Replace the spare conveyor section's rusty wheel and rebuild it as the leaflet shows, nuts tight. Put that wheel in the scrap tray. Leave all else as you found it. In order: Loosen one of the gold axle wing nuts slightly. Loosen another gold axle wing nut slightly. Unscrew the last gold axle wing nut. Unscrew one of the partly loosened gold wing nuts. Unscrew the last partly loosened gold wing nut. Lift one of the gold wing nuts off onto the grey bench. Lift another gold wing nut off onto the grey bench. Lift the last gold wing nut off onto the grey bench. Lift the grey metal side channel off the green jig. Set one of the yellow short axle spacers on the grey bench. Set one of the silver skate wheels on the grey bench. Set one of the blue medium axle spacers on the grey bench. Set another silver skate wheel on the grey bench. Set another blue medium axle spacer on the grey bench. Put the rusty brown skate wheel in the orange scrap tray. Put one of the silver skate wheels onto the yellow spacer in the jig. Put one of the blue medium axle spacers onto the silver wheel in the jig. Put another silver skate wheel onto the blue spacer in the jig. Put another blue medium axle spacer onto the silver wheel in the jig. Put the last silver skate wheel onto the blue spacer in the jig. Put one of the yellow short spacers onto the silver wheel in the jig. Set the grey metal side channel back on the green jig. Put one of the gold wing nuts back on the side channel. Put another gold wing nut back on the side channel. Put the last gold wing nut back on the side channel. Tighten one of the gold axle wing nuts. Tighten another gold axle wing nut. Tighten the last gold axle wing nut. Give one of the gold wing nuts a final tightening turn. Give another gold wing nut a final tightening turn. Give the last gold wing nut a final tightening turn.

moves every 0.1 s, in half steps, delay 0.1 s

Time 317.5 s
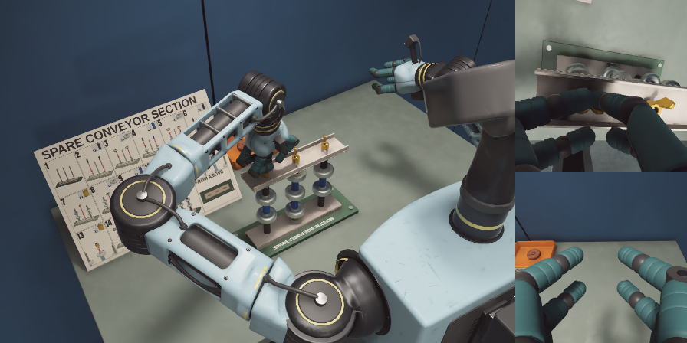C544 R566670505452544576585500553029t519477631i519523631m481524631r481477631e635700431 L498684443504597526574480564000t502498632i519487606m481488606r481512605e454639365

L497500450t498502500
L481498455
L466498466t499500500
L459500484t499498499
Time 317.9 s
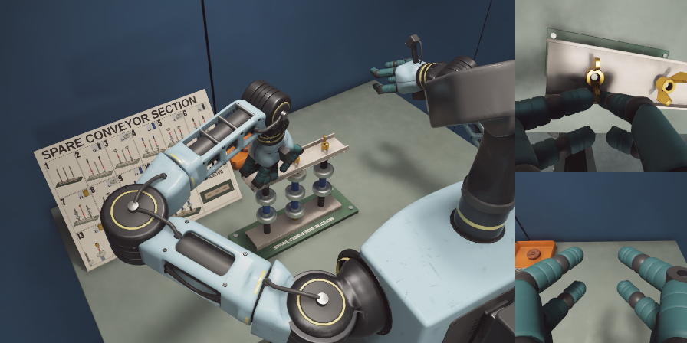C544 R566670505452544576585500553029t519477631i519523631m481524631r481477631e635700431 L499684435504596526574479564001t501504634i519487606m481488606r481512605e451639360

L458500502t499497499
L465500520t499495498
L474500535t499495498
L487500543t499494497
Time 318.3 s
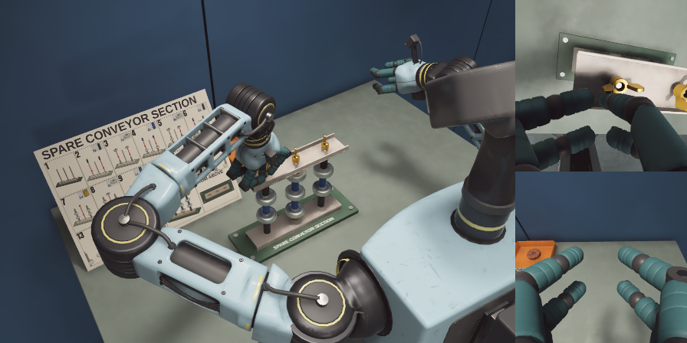C544 R566670505452544576585500553029t519477631i519523631m481524631r481477631e635700431 L493683434505597526574479564001t501505634i519487606m481488606r481512605e449640356

L503500546t499496498
L522500541
L534500530t499501500
L541500512t499503501
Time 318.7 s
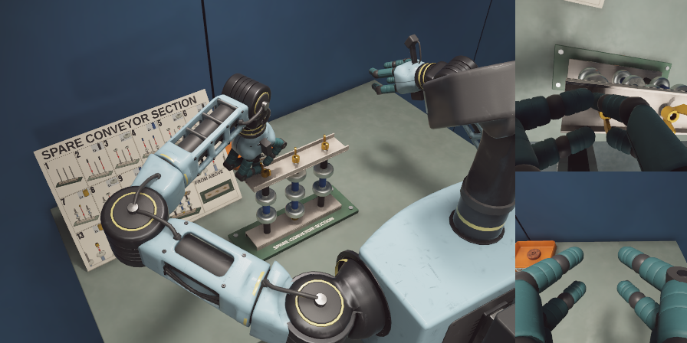C544 R566670505452544576585500553029t519477631i519523631m481524631r481477631e635700431 L491684442505597525574480564000t501495630i519487606m481488606r481512605e452640362

L543498492t499504501
L537498476t499505502
L528498462t499506502e495492488
L513498453t499505502
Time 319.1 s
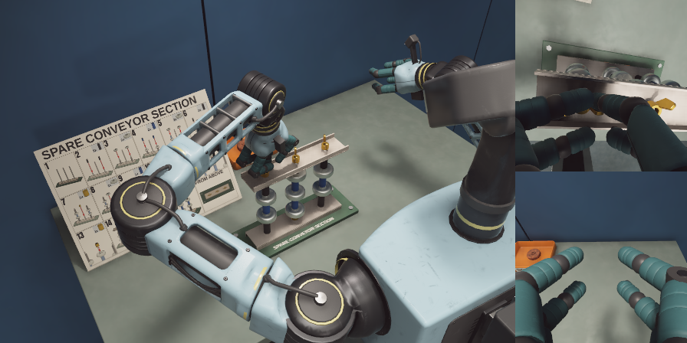C544 R566670505452544576585500553029t519477631i519523631m481524631r481477631e635700431 L497684444504597525574480564000t501496631i519487606m481488606r481512605e453640365

L497498448
L481500455
L468500466t499499499
L459500484t499497498
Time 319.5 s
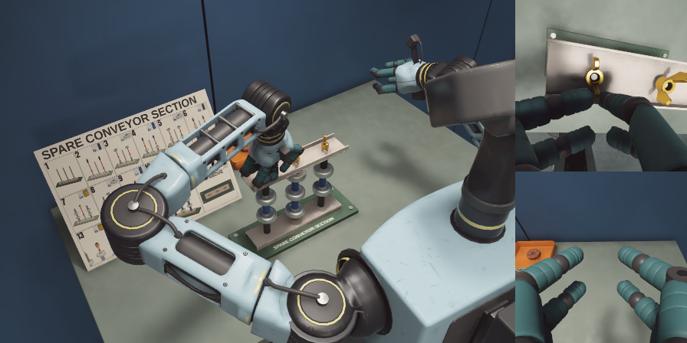C544 R566670505452544576585500553029t519477631i519523631m481524631r481477631e635700431 L499684435504596526574479564001t501504634i519487606m481488606r481512605e451639360

L458500500t499496498
L465500518
L474500533t499495498
L488500541t499495498
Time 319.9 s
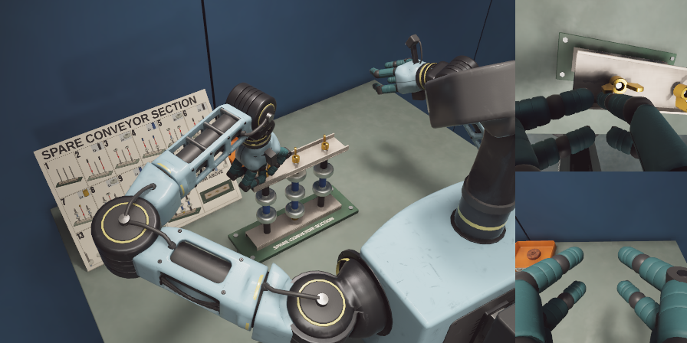C544 R566670505452544576585500553029t519477631i519523631m481524631r481477631e635700431 L492684435505597526574479564000t501502633i519487606m481488606r481512605e449640356

L503500546
L520500541
L534500532t500501500
L541498512t500501500
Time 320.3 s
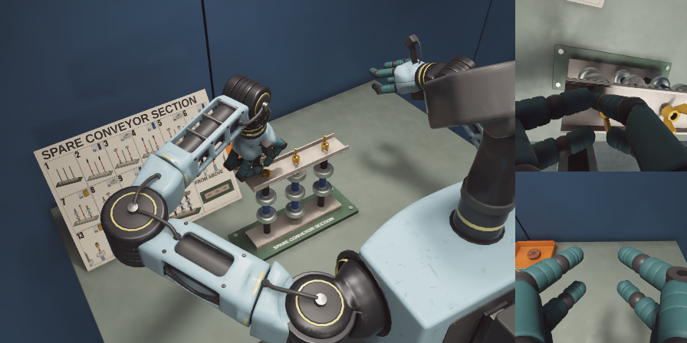C544 R566670505452544576585500553029t519477631i519523631m481524631r481477631e635700431 L491684441505597525574480564000t501496631i519487606m481488606r481512605e452640362

L542498494t499502500
L537498476t499504501
L528498462t499505502
L515498453t499506502
